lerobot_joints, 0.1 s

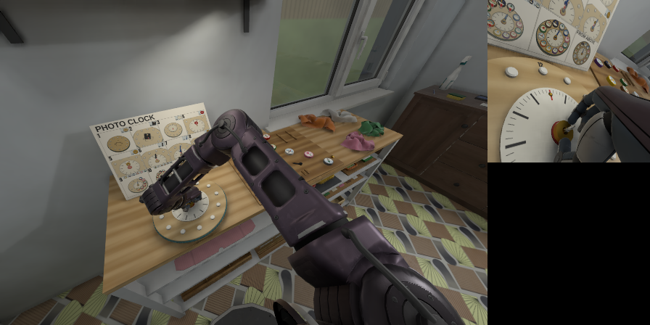R joints 99 6 -130 93 69 -79 141, 520 -45 34, 2 -3 -100, 67 -74 4, 11, tips 13 22 90, 14 55 92, 6 36 58, -8 35 52, -18 34 47. Torso joints 608. Base. Camera 123 -43 556, 64 -37 -67, -50 -87 0
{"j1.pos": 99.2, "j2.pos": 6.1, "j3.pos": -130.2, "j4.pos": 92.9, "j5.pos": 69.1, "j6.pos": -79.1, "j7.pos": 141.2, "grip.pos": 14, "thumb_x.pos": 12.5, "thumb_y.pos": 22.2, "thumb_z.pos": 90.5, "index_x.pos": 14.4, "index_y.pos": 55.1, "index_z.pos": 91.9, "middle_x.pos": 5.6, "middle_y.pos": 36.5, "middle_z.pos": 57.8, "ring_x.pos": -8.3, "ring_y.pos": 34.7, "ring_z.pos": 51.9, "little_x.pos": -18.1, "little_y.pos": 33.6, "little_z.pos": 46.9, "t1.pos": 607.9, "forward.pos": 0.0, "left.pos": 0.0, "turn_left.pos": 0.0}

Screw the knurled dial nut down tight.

{"j1.pos": 99.8, "j2.pos": 0.4, "j3.pos": -133.5, "j4.pos": 83.8, "j5.pos": 83.2, "j6.pos": -80.9, "j7.pos": 148.5, "grip.pos": 0, "thumb_x.pos": 16.5, "thumb_y.pos": 30.2, "thumb_z.pos": 87.5, "index_x.pos": 16.4, "index_y.pos": 45.1, "index_z.pos": 87.9, "middle_x.pos": 5.6, "middle_y.pos": 36.4, "middle_z.pos": 57.3, "ring_x.pos": -8.3, "ring_y.pos": 34.7, "ring_z.pos": 50.9, "little_x.pos": -18.1, "little_y.pos": 33.6, "little_z.pos": 45.9, "t1.pos": 607.2, "forward.pos": 0.1, "left.pos": -0.1, "turn_left.pos": 0.0}
